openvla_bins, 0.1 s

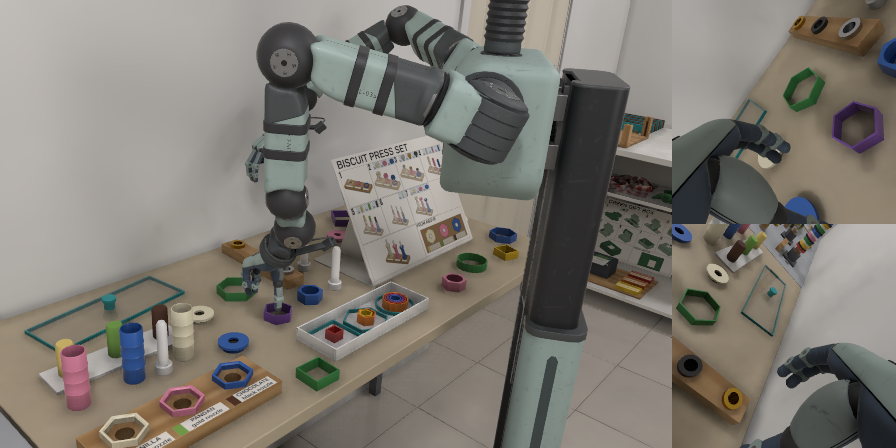R -161 -117 1549, -6 93 37, -81 17 -57, 65, tips 13 0 105, 20 78 105, 5 78 105, -8 34 56. L -134 136 1218, -5 93 38, 68 30 -66, 66, tips 13 0 105, 20 -79 105, 5 -79 105, -8 -34 55. Base. Camera 681, 5 -93 -38

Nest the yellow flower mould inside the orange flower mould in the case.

135 139 142 128 128 128 208 128 128 128 128 128 128 128 128 128 128 128 128 128 128 128 128 128 128 209 128 128 128 128 128 128 128 128 128 128 128 128 128 128 128
